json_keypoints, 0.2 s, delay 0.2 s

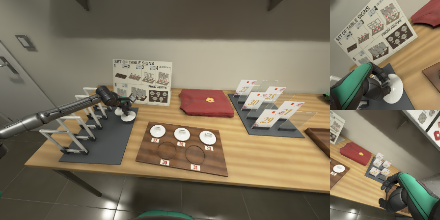R 239 -471 455, 1 0 -100, 98 -21 1, 22, tips 15 28 124, 24 65 125, 6 65 125, -10 40 66, -21 39 59. L 573 262 90, 0 0 -100, -100 -1 0, 9, tips 15 -34 124, 24 -57 125, 6 -58 125, -10 -41 57, -21 -40 52. Base. Head 4 41. Camera 98 7 567, 73 6 -68, 8 -100 0
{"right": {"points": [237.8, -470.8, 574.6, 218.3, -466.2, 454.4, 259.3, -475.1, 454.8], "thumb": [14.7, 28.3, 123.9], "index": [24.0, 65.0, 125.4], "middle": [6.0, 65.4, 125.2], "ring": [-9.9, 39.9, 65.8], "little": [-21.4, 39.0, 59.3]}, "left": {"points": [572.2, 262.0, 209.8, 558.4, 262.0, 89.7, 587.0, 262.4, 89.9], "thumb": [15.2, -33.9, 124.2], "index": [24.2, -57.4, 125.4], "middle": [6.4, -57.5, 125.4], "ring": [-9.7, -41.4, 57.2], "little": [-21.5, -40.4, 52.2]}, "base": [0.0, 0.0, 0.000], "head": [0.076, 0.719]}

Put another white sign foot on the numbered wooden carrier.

{"right": {"points": [237.8, -471.4, 574.3, 218.3, -466.8, 454.2, 259.5, -475.7, 454.5], "thumb": [14.7, 28.1, 124.0], "index": [24.2, 65.0, 125.6], "middle": [6.0, 65.6, 125.2], "little": [-20.8, 38.9, 58.8]}, "left": {"points": [526.2, 168.6, 216.5, 516.3, 169.0, 96.5, 536.3, 168.8, 96.5], "thumb": [17.0, -50.4, 118.7], "index": [22.4, -48.8, 122.3], "middle": [6.0, -49.3, 122.0], "ring": [-10.2, -42.1, 56.2], "little": [-21.5, -41.6, 51.0]}}
